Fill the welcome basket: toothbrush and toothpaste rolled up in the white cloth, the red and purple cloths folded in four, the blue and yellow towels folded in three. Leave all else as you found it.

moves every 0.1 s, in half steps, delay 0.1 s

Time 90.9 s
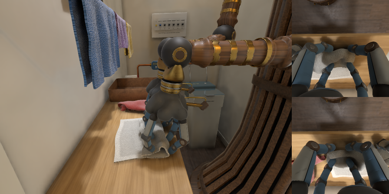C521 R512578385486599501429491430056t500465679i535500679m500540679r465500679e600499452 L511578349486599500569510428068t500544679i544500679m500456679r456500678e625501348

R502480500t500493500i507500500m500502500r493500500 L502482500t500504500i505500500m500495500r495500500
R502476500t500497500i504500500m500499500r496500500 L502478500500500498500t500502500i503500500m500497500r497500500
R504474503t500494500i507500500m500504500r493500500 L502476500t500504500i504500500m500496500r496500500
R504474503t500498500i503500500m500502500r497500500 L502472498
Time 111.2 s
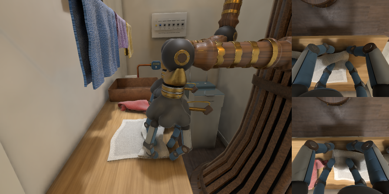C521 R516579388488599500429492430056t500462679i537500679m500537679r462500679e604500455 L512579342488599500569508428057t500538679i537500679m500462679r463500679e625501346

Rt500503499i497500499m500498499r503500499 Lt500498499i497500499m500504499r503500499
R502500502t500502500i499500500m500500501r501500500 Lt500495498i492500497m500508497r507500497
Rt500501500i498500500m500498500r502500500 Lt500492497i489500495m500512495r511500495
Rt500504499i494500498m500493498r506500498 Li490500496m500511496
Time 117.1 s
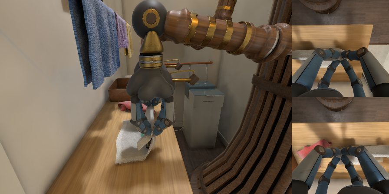C521 R504560390500600500429500430012t500484677i516500677m500516676r485502676e590496449 L504560341500600500570500428015t500518676i517500676m499483676r485499675e608501345

R505504503 L506502501
R509508504502500502500 L510508500500500502500m501507497
R514514503501500504500 L514514501499500504500
R518518502501500506500 L518516500501500506500t500497499
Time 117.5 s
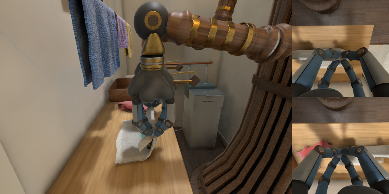C521 R505562390499600500428499430012t500484677i516500677m500516676r485502676e592497450 L505562341499600500570501428015t500518676i517500676m499483676r485499675e610501345

R524520503500500508500 L522518500500500508500i493500497
R524522503498500510500 L524520501500500508500
R526524503500500510500 L526522501500500508500i492499497
R526524503500500510500 L525522499498498510500r506501497
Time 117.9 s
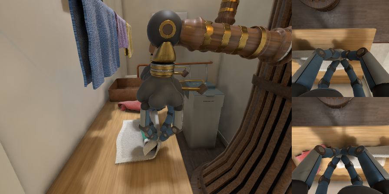C521 R510566390493600500429495430012t500484677i516500676m500516676r485502676e598499453 L510567341493600500570505428014t500517676i517500677m499483676r485499676e619501346

R526522503500500510500 L525522499498498510500
R526520503500500510500m500492496 L526520501500500510500i492500496m501508496
R528520504500500510500 L526518501500500510500t500497499
R526518503500500512500 L527518499500500512500
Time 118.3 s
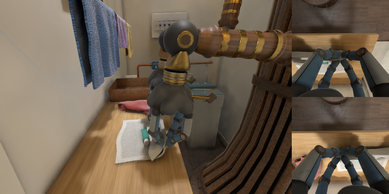C521 R515571390486599500429490430012t500484677i516500676m500516677r485502676e605500456 L514571341486599500569510429014t500517676i516500677m499483676r485498676e628500346

R528518502499500514500 L529518500499500514500
R530518502501500515500 L531516500501500515500t500497498
R532516502501500515500 L533516500501500516500
R532516502499500516500r507498497 L531516498499500516500
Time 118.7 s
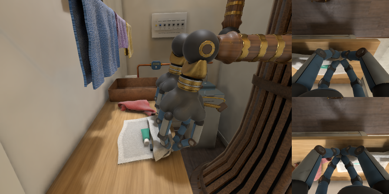C521 R520575390476597501431483430012t500484677i515500676m499516677r485502676e613501461 L520575341476597501568517429014t500517676i516500677m499483676r485498676e641498347

R530516504499500516500 L531514498499500516500
R528514504501500515500 L529514500499500514500
R528514502501500515500t500505498 L529514500499500514500
R528514502499500514500 L529512498499500514500t500497499
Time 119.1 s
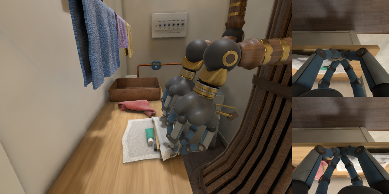C521 R526579390464593501433475430012t500485677i515500676m500516677r485502677e620501466 L526578341464593500565525428014t500517676i516500677m499483676r485498676e652495347

R530512502499500514500 L531512498501498515500e551480510
R530510502501500515500 L531512498501498516500
R528510504501500515500m500491496 L529510500499500514500
R526510503499498514500 L527510499500500512500
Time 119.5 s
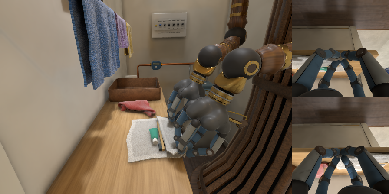C521 R531580390455590501436469430012t500485677i515500676m500516677r485502677e626501470 L531580341456590500563531429014t500516676i516500677m499483677r485498676e662491348

R522510502500498510500e514498521 L523508498500500510500
R518506502500500508500r508498496 L519506498498500508500
Ri493500497 L511504498499500506500
R505502503
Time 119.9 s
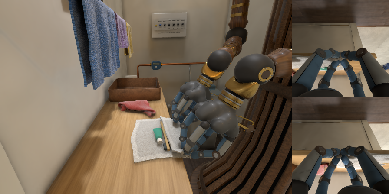C521 R534582390450587501438465430012t500485677i515500676m500516677r485502677e628500472 L534581341451587500561535429014t500516676i516500677m499483676r485498676e667489348

Rt500505497 L502500498
Ri493501496
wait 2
R502504502 L502502498
R502508502 L502508498
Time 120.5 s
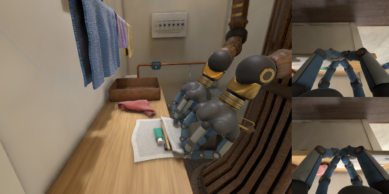C521 R534582390450587501438465430012t500485677i514499676m500516677r485502677e628500472 L534582341450587500561535429014t500516676i516500677m499483676r485498676e667489348

R502512502 L500512498
R502516500 L500516498
R502516502 L502516498r506502497
R500514502498500502500 L502516498
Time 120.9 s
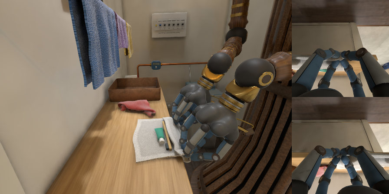C521 R534585389450587501438465430012t500485677i514499676m500516677r485502677e627500472 L534585341450587500561535429013t500516676i516501677m499484676r485498676e667489348

R500514502 L500514498
R502512502500500500500 L498512498
R502508502 L498508498
R502506502 L498506498
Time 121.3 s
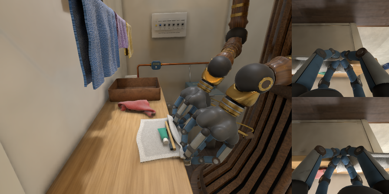C521 R534587389450586500438464430012t500485677i514499676m500516677r485502677e627500472 L534587341450587500561535429013t500516676i516501677m499484676r486498676e666489348

R502504502 L500504498
R504504503 L500504498
R505504503t500503499i495501498m500493497r505498497 L502502498t500498499i494499497m501506497r504502498
R505502503t500499500i501501500m500499499r500498499 L504502499t500502501i500499500m501500500r498502501
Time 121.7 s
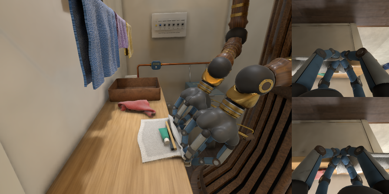C521 R535588389450586500438464430012t500485677i514499676m500516677r485502677e628500472 L534588341450587500561535429013t500516676i516501677m499484676r485498676e666489348

R505502503t500492501i509501502m500507501r492498501 L504502499t500508502i507499502m501493502r491502503
R508502502t500495501i506501502m500504501r495498502 L506502499t500506502m501494502r492502503
R508502500t500491501i510500502m500510501r489498502 L506502501t500510502i510500501m500489502r487501503
R508502500t500497501i504500501m500507501r495499501 L506504501t500503501i504500501m500492502r491500502
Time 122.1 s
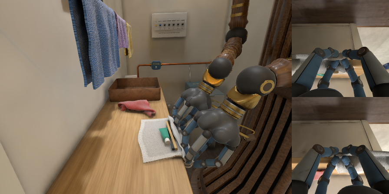C521 R536588390450586500438464430025t500477678i522500679m500522678r478500679e628500472 L535588341450587500561535429027t500525679i524500679m500478678r478500678e667489348

R508504502t500493500i508500500m500510501r492500500 L508504502t500506500i507500500m500487501r487500501
R508504502t500498500i502500500m500505501r498500500 L508502502t500501500i502500500m500491502r492500501
R508502500t500493500i507500500m500509500r493500500 L508502502t500506500i506500500m500486501r491500500
R508502500t500498500i502500500m500506500r498500500 L508504502t500502500i502500500m500491501r500499500
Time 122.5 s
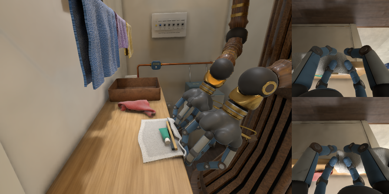C521 R537589390450586500438464430037t500472679i527500679m500529679r473500679e629500473 L537589341450587500561535429040t500529679i529500679m500469679r467500679e668488348

R508504500t500493500i507500500m500507500r493500500 L508504502t500507500i507500500m500488501r497500500
R508504502t500498500i503500500m500500501r497500500 L508502502t500502500i503500500m500493501r501500500
R506502501t500493500i508500500m500504500r492500500 L506502501t500507500i507500500m500490500r495500500
R506502501t500498500i503500500m500501500r497500500 L506504501t500502500i503500500m500495500r499500500
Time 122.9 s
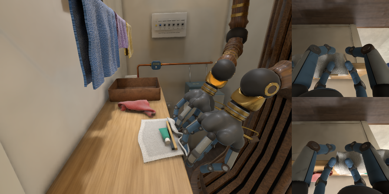C521 R539590390450586500438464430049t500466679i533500679m500535679r467500678e629500473 L538590341450587500561535429056t500535679i534500679m500459679r465500679e669488348

R508502502t500493500i507500500m500506500r493500500 L508504502t500507500i507500500m500492500r494500500
R508502502t500498500i502500500m500502500r498500500 L506502501t500502500i503500500m500497500r498500500
R504502501t500493500i507500500m500507500r493500500 L506502501t500507500i507500500m500493500r493500500
R504502501i506500500m500506500r494500500
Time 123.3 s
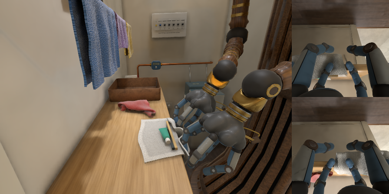C521 R540591390450586500438464430060t500460679i540500679m500540679r460500678e629500473 L540591341450587500561535429069t500541679i541500679m500453679r460500679e669487348

Rt500495500 Lm499496500
Rt500498500 Lt500501500m499499500
Lm499501500
Lm500502500
Rt500501500i499500500m500499500r501500500 Lm500503500
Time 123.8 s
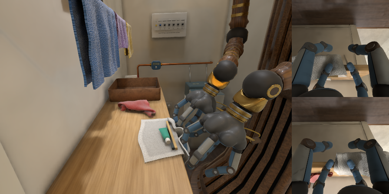C521 R540591389450586500438464430070t500455679i545500679m500545679r455500679e629500473 L540591341450587500561535429075t500545679i545500679m500451679r456500679e669487348

R508496502500500498500t500503499i496500499m500495499r503500499 Lm500503500
R514492501t500501500i499500500m500499500r500501500 Lm500503500
R516488499499500496500t500501500i498500500m500498500r502500500
R516482501499500494500t500504499i494500498m500494498r506500498
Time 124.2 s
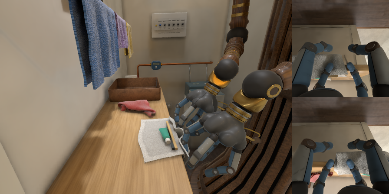C521 R543589389452587500438465430066t500457679i543500678m500542679r457500678e630500474 L540591341450587500561535429071t500545679i545500679m500454679r456500679e669487348

R508474502501500494500t500501500i499500500m500499500r502500500
R498468500501500494500t500503499i496500499m500496499r503500499
R490456498499500494500t500499501i502500501m500502501r497500501
R486448497499500494500t500501500i499500500m500499500r501500500
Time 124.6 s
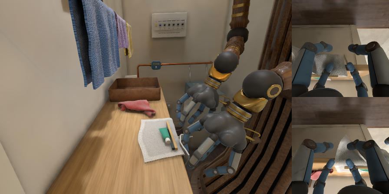C521 R543582389456590500436468430060t500460678i539500678m500539678r460500677e631500474 L540591341450587500561535429071t500545679i545500679m500455679r456500679e669487348

R482446498501500494500t500504499i494500499m500493498r506500499
R478448498502502492500t500502501i499500501m500499501r501500501
R476458497500502492500t500501500i499500500m500499500r501500500
R475470495499500494500t500499501i502500501m500502501r498500501
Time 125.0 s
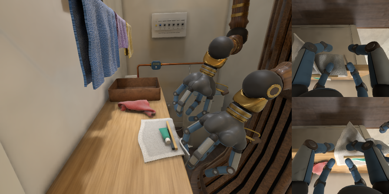C521 R538571388461592500434472430056t500461679i537500678m500537678r462500678e628500472 L540591341450587500561535429071t500545679i545500679m500455679r456500679e669487348

R466482495501500494500t500501500i499500500m500499500r501500500
R456490493502500492500t500504498i494500498m500494498r506500498
R442494492500500492500t500501500i500500501m500500501r501500501
R428496492500500492500t500502499i497500499m500497499r502500499
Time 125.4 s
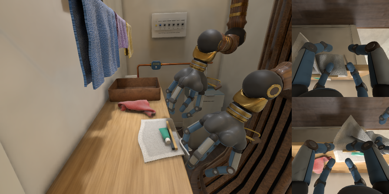C521 R528569387466594500433476430051t500464678i535500677m500534677r465500677e620501466 L540591341450587500561535429071t500545679i545500679m500455679r456500679e669487348

R420498490500500492500t500498501i502500501m500502501r497500501
R418496490500500492500t500500501i499500500m500499500r501500500
R422496490500500492500t500503499i494500498m500494498r506500498
R428496492499500494500t500502501i500500501m500500501r501500501
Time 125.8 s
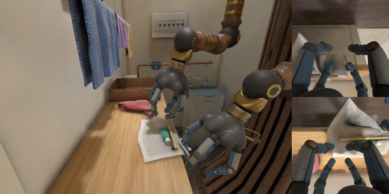C521 R510568385472596500431481430050t500464678i534500678m500533678r465500677e606500456 L540591341450587500561535429071t500545679i545500679m500455679r456500679e669487348

R442496494499500494500t500502500i499500500m500499500r501500500
R458496496t500499501i503500502m500503502r497500502
R474500499500500498500t500500501m500502501r499500501
R485506501500500498500t500500501
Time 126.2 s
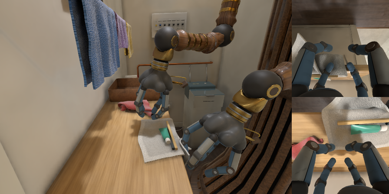C521 R500569383476597501431484430050t500465679i535500679m500534679r465500679e597498450 L540591341450587500561535429071t500545679i545500679m500455679r456500679e670487348

R490510500498500498500t500501500
R494518501498500498500
R494522501
R494524501500500498500
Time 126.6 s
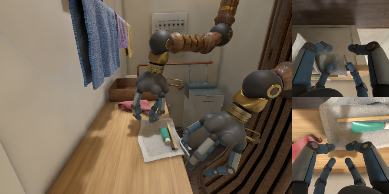C521 R498573383478598500430484430049t500466679i535500679m500534679r465500679e594497449 L540591341450587500561535429071t500545679i545500679m500455679r456500679e670487348

R496524499
R498524500
R500520502498500500500
R500514502
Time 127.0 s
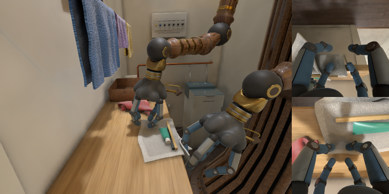C521 R497578383479598500430485430049t500466679i535500679m500534679r465500679e592496448 L540591341450587500561535429071t500545679i545500679m500455679r456500679e670487348

R500508502500500500500
Rt500499500
hold
hold
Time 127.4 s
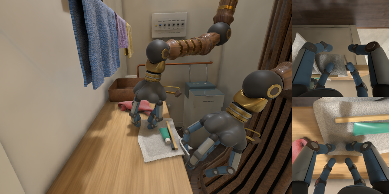C521 R497579383480598500430486430049t500466678i534500679m500534679r465500679e591496447 L540591341450587500561535429071t500545679i545500679m500455679r456500679e670487348

Rt500498501i501500500
hold
hold
L504502503
Rt500498501 L504504503
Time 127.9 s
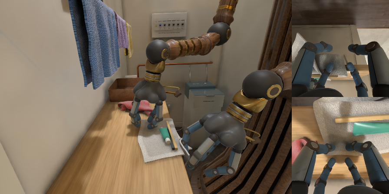C521 R496579383480598500430486430049t500466678i534500678m500534679r465500679e591496447 L540591341450587500561535429071t500545679i545500679m500455679r456500679e670487348

L502506502
L500508502
Rt500497501 L502510502
L504512503502500500500
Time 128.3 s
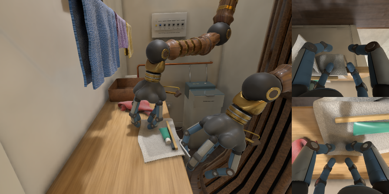C521 R496579383480598500430486430049t500466679i534500678m500534679r465500679e591496447 L540593341450587500561535429071t500545679i545500679m500455679r456500679e669488348

Ri502500501 L504512503
L504512503t500499500i499500500m500501501
L505512503
L511514504t500499500m500502500r501500500
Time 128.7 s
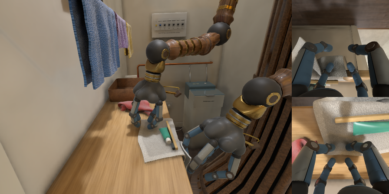C521 R496579383480598500430486430049t500466678i534500679m500534679r465500679e591496447 L541597341450587501561536429069t500544679i544500679m500455679r456500679e668488347

L518514504
L520514502t500499499m500502499r502500499
Rt500497502 L520512502t500499500i499500500m500501500r501500500
L518506504r501500500
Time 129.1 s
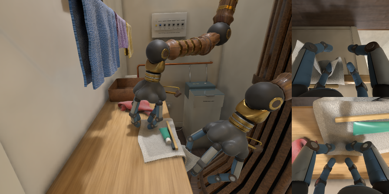C521 R496579383480598500430486430049t500466679i534500679m500534679r465500679e591496447 L544600341450587501561536429067t500543679i544500679m500457679r457500679e670487347

Ri502500502 L513496505t500497499i495500498m500505498r505500498
L511486504t500498500i498500500m500502500r502500500
L509476504498500498500t500498499i497500499m500503499r504500499e514492511
Ri502500501 L507468504t500499501i500500501m500500501r500500501e514492513
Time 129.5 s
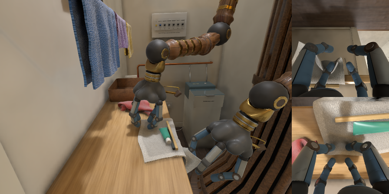C521 R496579383480598500430486430049t500466679i534500679m500534679r465500679e591496447 L547596342451587501561535429061t500541678i540500678m500460678r460500678e672486348

L507464504500500498500t500498500i498500500m500502500r502500500e515492507
L507462506500500498500t500495499i494500498m500507498r506500498
L503466505500500498500t500499500i499500500m500501500r501500500
L504474503500500498500t500501501i501500501m500498501r498500501
